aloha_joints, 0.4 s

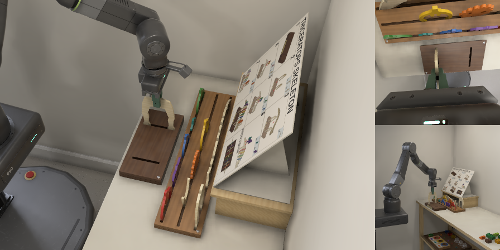R joints -32 39 85 0 56 28, 521 212 137, 0 0 -100, 7 -100 0, 6. Torso joints 419. Camera 880 -601 1072, -20 62 -76, 95 32 0
[-0.559, 0.682, 1.486, 0.003, 0.971, 0.488, 0.05, 0.419]

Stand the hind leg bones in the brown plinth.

[-0.558, 0.687, 1.485, 0.005, 0.971, 0.487, 0.14, 0.419]
